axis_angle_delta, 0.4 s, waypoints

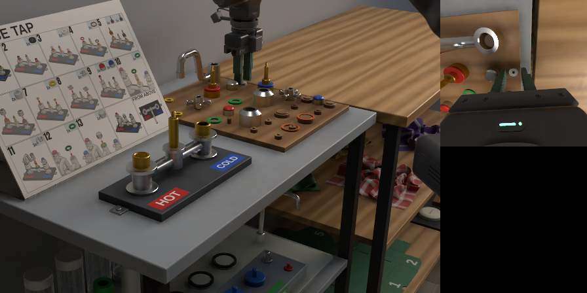R 655 355 30, 0 0 -100, 69 -73 0, 33. Base. Camera -925 768 546, 89 -20 -40, -21 -98 1

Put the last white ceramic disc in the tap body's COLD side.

position: 0.0 0.0 -0.4; rotation: -0.12 0.11 -0.99 0.5; gripper: 2.7
base: 0.0 0.0 0.0
